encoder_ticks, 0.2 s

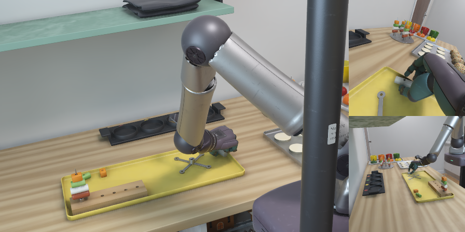R joints -55 50 -27 109 -63 48 172, 528 73 844, 47 -21 -85, 20 -92 34, 12, tips 16 28 124, 15 68 125, 7 44 71, -10 41 64, -22 40 57. Torso joints 637. Base. Camera -553 525 1498, 87 -26 -41, -32 -94 -9
1424,2616,1743,3293,1332,2590,4007,12,16,28,124,15,68,125,7,44,71,-10,41,64,-22,40,57,637,0,0,2048

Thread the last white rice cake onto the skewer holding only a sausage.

1423,2592,1740,3299,1334,2598,3989,17,15,23,125,15,67,125,6,44,73,-10,41,66,-22,40,59,637,0,0,2048
